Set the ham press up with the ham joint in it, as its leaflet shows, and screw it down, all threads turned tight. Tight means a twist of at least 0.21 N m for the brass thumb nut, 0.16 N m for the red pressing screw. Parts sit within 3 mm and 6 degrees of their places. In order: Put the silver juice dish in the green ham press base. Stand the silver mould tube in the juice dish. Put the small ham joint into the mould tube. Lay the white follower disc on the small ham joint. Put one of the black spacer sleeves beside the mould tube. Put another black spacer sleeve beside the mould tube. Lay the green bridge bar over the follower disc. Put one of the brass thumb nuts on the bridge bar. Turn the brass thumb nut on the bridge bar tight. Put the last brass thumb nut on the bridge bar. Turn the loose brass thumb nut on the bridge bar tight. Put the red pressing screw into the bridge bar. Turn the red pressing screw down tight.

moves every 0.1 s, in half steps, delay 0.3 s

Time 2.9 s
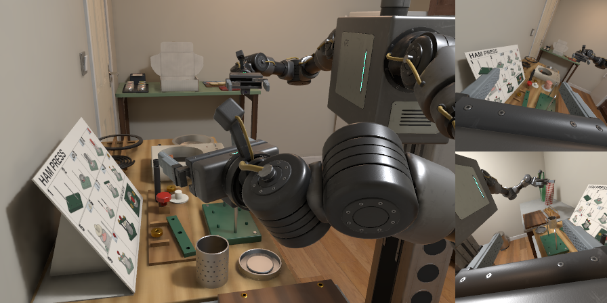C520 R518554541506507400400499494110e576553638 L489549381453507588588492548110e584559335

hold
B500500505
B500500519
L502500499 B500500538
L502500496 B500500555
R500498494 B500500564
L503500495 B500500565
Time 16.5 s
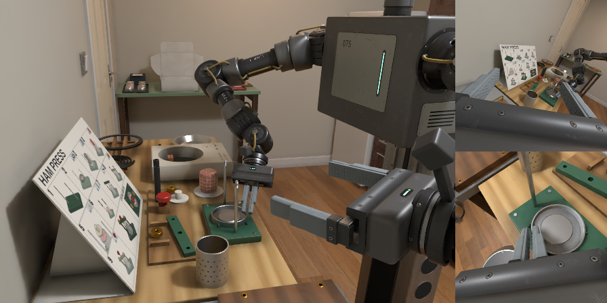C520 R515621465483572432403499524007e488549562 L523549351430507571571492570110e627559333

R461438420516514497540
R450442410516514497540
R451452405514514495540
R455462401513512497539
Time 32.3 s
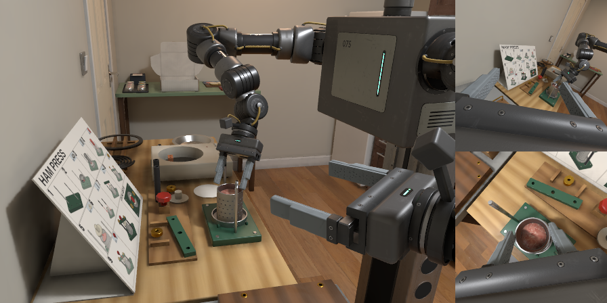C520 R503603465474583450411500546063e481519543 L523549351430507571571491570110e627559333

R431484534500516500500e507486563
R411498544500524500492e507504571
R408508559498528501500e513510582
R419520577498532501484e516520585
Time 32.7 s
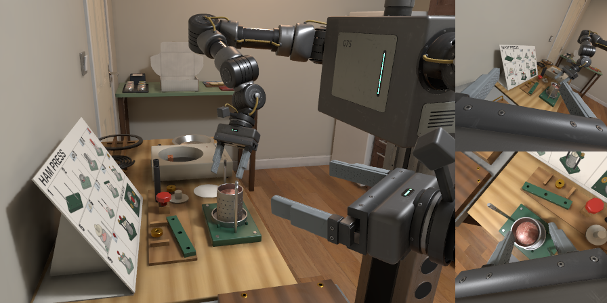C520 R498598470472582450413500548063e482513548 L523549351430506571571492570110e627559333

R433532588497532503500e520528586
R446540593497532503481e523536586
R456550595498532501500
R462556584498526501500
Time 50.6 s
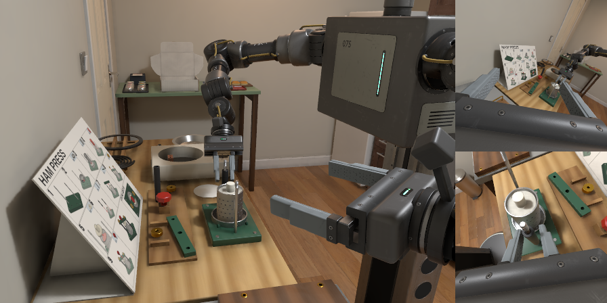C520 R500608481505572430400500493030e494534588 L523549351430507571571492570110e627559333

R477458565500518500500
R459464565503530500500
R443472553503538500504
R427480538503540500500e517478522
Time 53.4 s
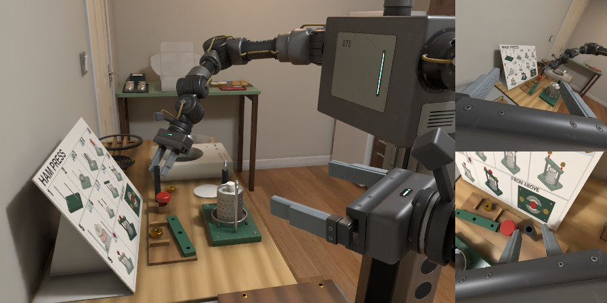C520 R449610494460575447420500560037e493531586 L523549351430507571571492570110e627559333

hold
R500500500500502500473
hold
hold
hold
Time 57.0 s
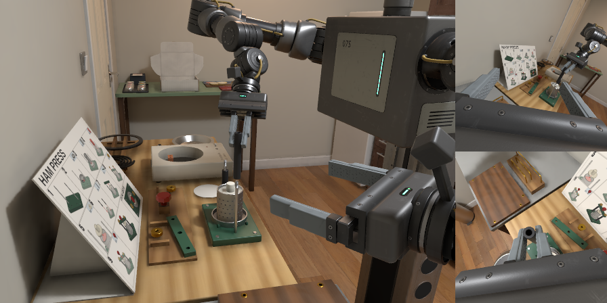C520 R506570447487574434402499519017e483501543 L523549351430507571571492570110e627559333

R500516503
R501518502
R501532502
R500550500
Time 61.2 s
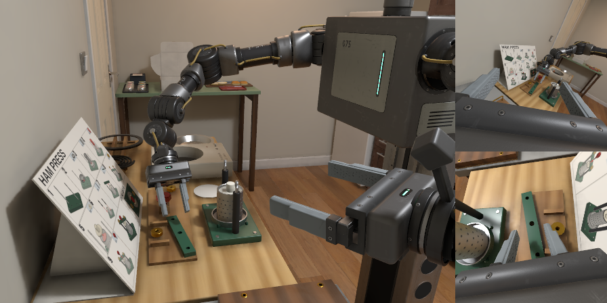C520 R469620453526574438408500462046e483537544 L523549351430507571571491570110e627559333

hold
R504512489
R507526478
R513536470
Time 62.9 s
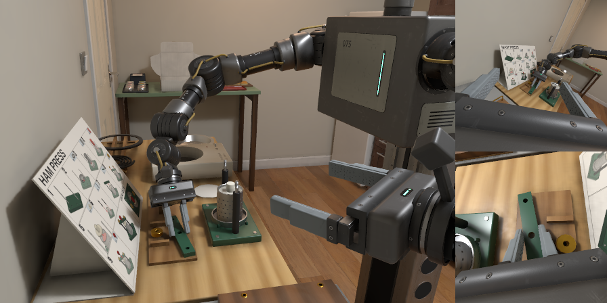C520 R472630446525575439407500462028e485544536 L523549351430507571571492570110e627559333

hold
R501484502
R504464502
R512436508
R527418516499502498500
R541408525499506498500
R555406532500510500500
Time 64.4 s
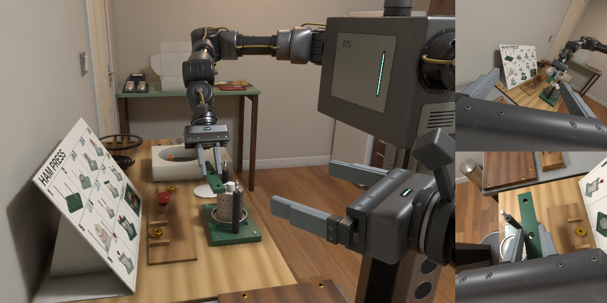C520 R495590459515575436403499477028e484520564 L523549351430506571571492570110e627559333

R525514513
R512526505
R503522500
R500510500
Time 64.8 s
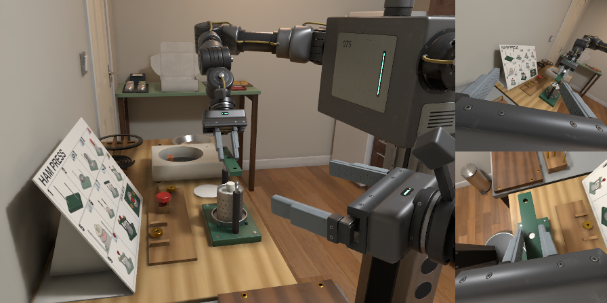C520 R503586464513575435402500480028e485519569 L523549351430507571571492570110e627559333

hold
hold
R501502502
R501508502501500502500
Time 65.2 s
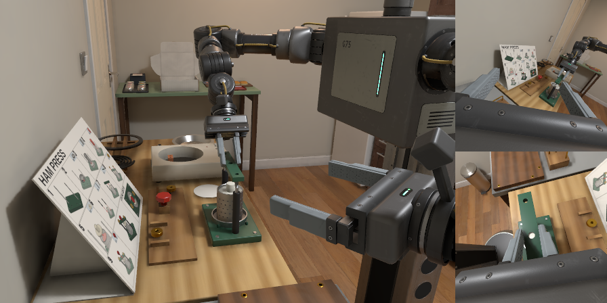C520 R503589464513575435402500480028e485521569 L523549351430507571571492570110e627559333

R501514502
R501516502
R501524502e500514497
R501532502e500520497
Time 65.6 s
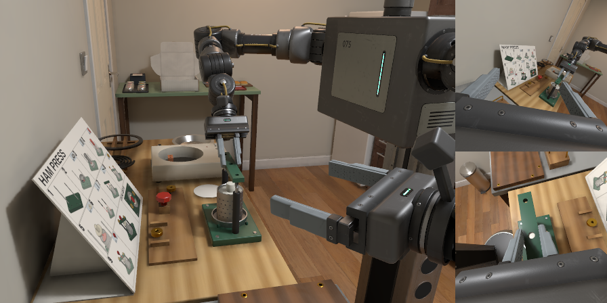C520 R503591464513575435402499480028e485522569 L523549351430507571571492570110e627559333

R500532500e500520497
R498526501e500514500
R498514501e500506500
Re502508499
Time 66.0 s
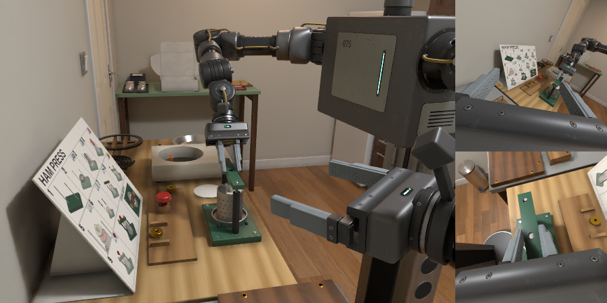C520 R504596464513575436402499480028e485525568 L523549351430507571571492570110e627559333

R500498500
hold
hold
R500500500500500500512
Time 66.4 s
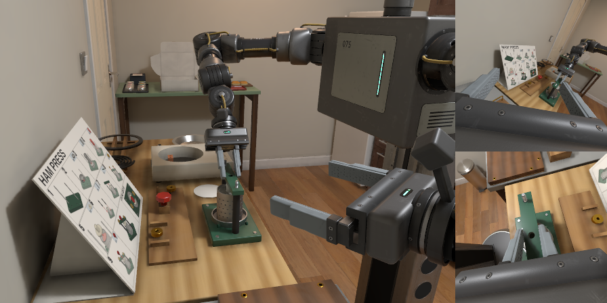C520 R503598464513575435402499480028e485527568 L523549351430507571571492570110e627559333

hold
hold
hold
hold
hold
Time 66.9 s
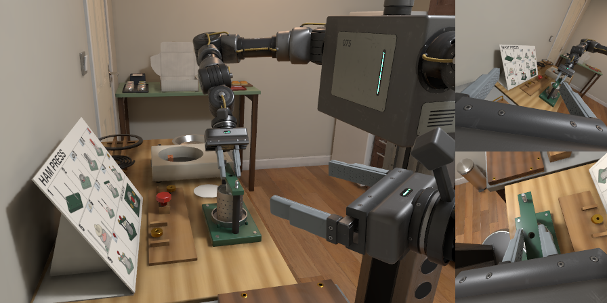C520 R503598464513575435402499480038e485527568 L523549351430507571571492570110e627559333

R498492507
R496480517
R487468522502500499500
R473464521506498500500
R454472508513496502500
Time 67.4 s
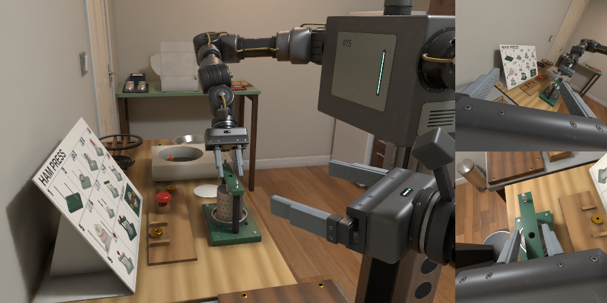C520 R503597465513575436402499480040e485526570 L523549351430507571571491570110e627559333

R437488489524492506500
R425510473532490506500e478446402
R423524464538488509500
R424534465539490511503
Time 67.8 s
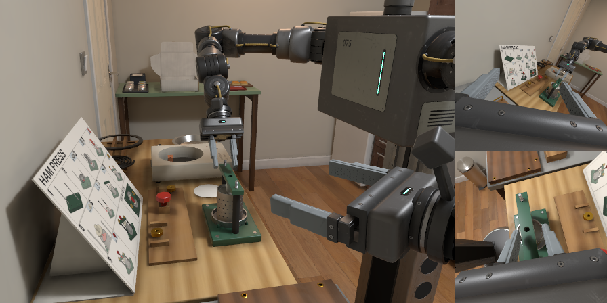C520 R497592468513579440402500478040e485518568 L523549351430507571571492570110e627559333

R426540467539488511500
R426546467537490512500
R426550464539488514500
R426554464540488515500
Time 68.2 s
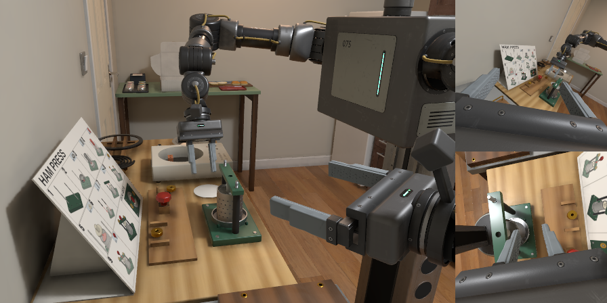C520 R484595462512590458404500472042e482512550 L523549351430507571571491570110e627559333

R424556463539488517500
R431560464532490515500
R440568468523494511500
R455570476515496508500
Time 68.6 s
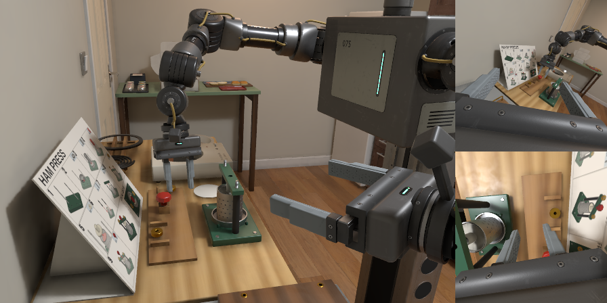C520 R470605456507598483407501464043e484511521 L523549351430507571571492570110e627559333

R474560488
R489542496e519546476
R497524503e506524498
Re502514499
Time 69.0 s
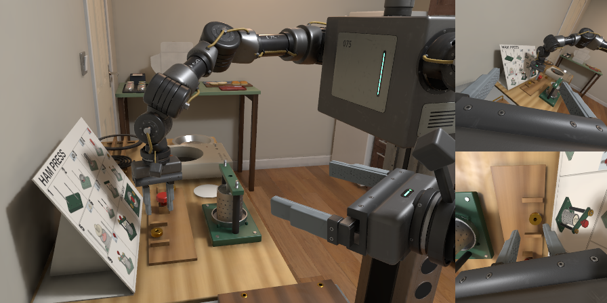C520 R458618449501600500408501460043e496524492 L523549351430507571571491570110e627559333

hold
R500500500
R500502500
R502512499
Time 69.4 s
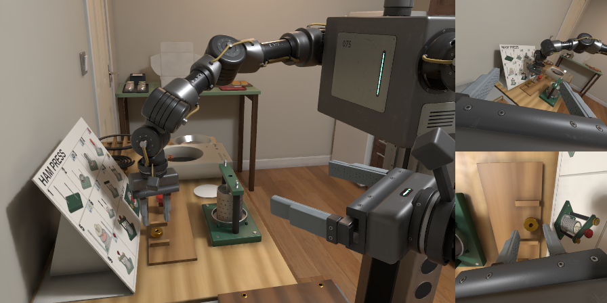C520 R457622449500600501408500460043e497528491 L523549351430507571571492570110e627559333

R502524499500498500500
R502534499
R500538497
R502534499
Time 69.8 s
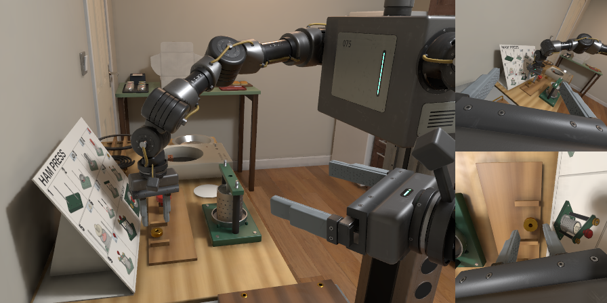C520 R457623449500600501408500460043e498530491 L523549351430507571571492570110e627559333

R500524500
R498512501
hold
hold
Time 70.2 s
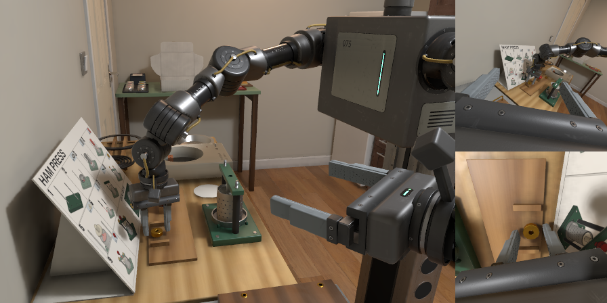C520 R457630448500600501409500459043e500535488 L523549351430507571571491570110e627559333

R500500500497500500478
hold
R500498500500500500500
hold
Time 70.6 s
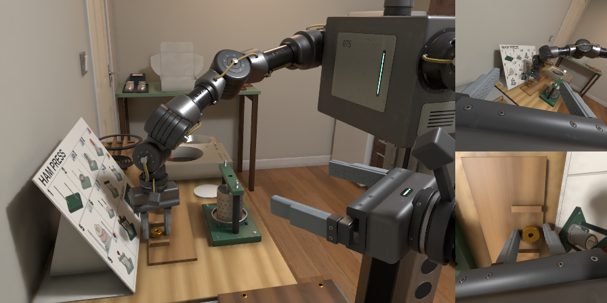C520 R457631448500600501409500459043e500536488 L523549351430507571571492570110e627559333

hold
R500500500
hold
R498500501500500500490
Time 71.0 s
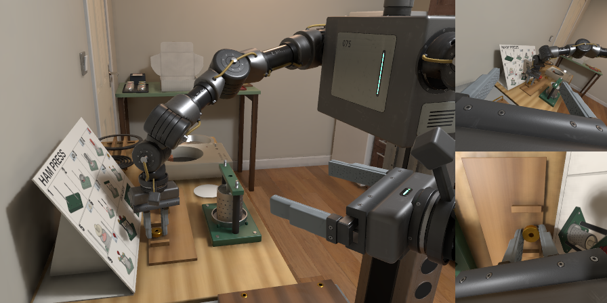C520 R457631448500600500409500459029e500536489 L523549351430507571571492570110e627559333

hold
hold
hold
hold
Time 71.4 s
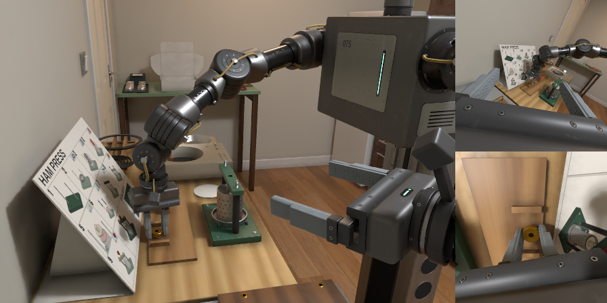C520 R457631448500600500409500459029e500536488 L523549351430507571571492570110e627559333

hold
R503480500
R506458500500498500500
R520430501500492500500e469434541
R540418503500482500500e463424551
R554418501500470500500
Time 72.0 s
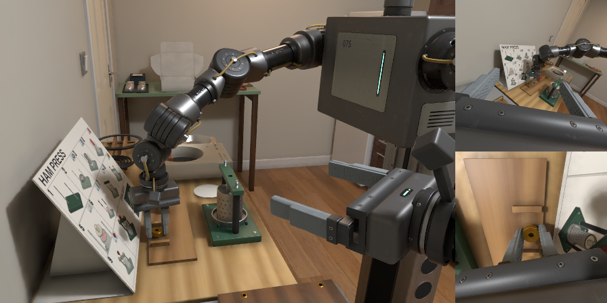C520 R458628448500600500409500459028e499533490 L523549351430507571571491570110e627559333

R558432502499460498500
R561444502500456497500
R559448501502456499500
R561450500502456499500
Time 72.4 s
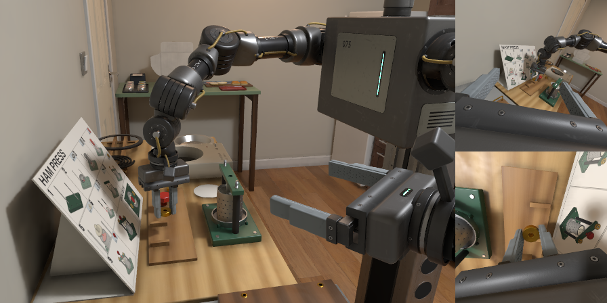C520 R466613448499600500418499443028e492518499 L523549351430507571571492570110e627559333

R559450501502456499500
R561452502502456499500
R559454501502456499500
R559456501500456500500
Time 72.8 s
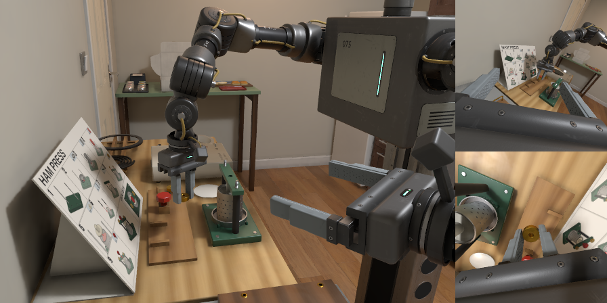C520 R477603448499600500437499422028e491508503 L523549351430506571571491570110e627559333

R558456502500456500500
R558458502500456497500e513448502
R559458501500456497500
R559460501502458499500
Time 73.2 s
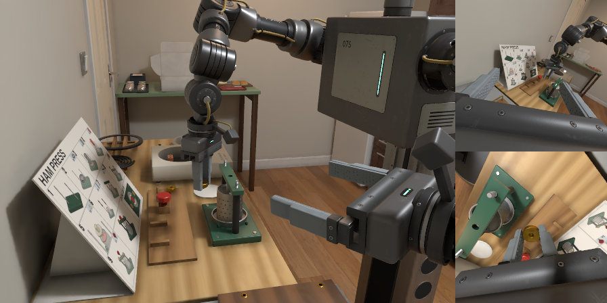C520 R489595449499600500463499407028e492499504 L523549351430506571571492570110e627559333

R558464499500460500500
R552478499500468500500
R548496500500478500500
R533518501502488499500
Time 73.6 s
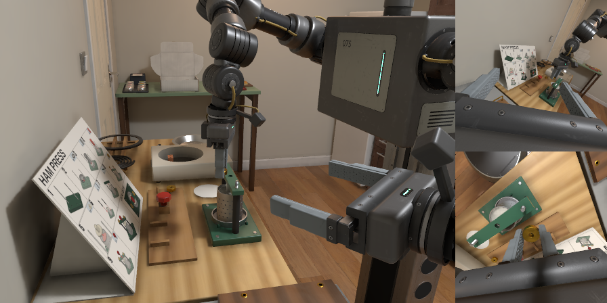C520 R499588449499600500487500401028e495491504 L523549351430507571571492570110e627559333

R517532501
R504526502
R500512500
hold
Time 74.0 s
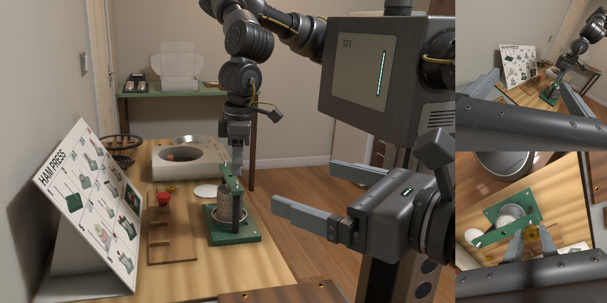C520 R507589449500600500501500400028e496490502 L523549351430507571571492570110e627559333

hold
hold
R501504502
R501510502
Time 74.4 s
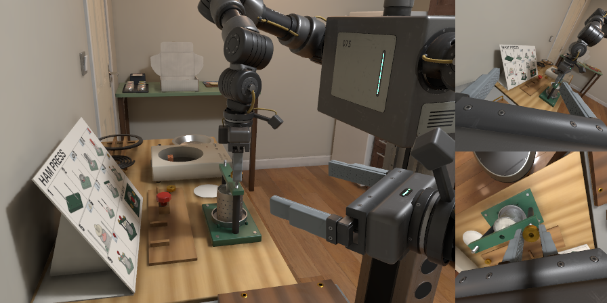C520 R507591449500600500500500400028e496491502 L523549351430507571571492570110e627559333

R501514502
R501514502
R501516502
R501518502
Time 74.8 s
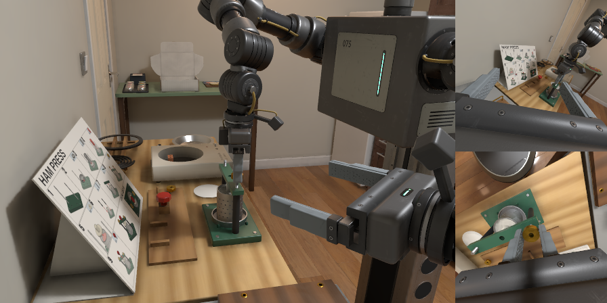C520 R507592449500600500500500400028e496492502 L523549351430507571571492570110e627559333

R500514500
hold
R501500502499500498500
hold
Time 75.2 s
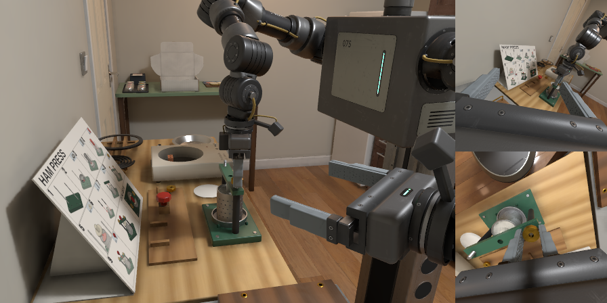C520 R507595449499600500500500400029e495495501 L523549351430507571571492570110e627559333

hold
R501500502499544498500
R501500502499590498500
R501500502499620498500
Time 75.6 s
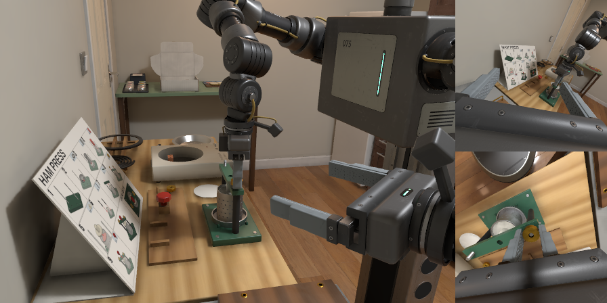C520 R507595449500600500500500400028e495495501 L523549351430507571571491570110e627559333

R501500502500622500500
R501500502500622500500
R501500502500624500500
R501500502500622500500e494516505
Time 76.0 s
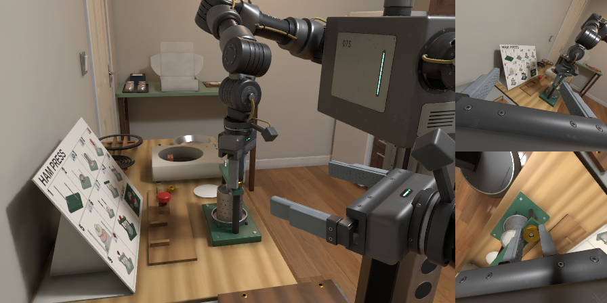C520 R507595449500600500448500415028e494498502 L523549351430507571571491570110e627559333

R501500502500624500500e500498500
R501500502500622500500
R501500502500622500500e500498500
R501500502500624500500e502498499
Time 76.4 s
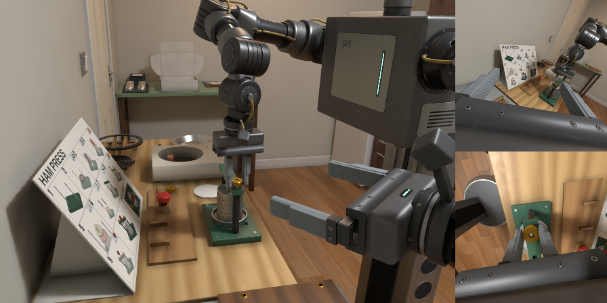C520 R507596449500600500401500489028e492502503 L523549351430507571571491570110e627559333

R501500502500622500500
R504500502500622500500e502498499
R504500502500622500500
R504500502500622500500e500500500
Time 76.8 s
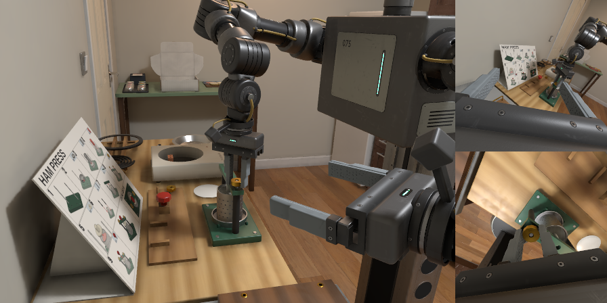C520 R507596449500600500423500564028e492502503 L523549351430507571571491570110e627559333

R504500502500622500500e500498500
R503500500499622498500
R503500500499622498500e502498499
R503500500499620498500e502498499
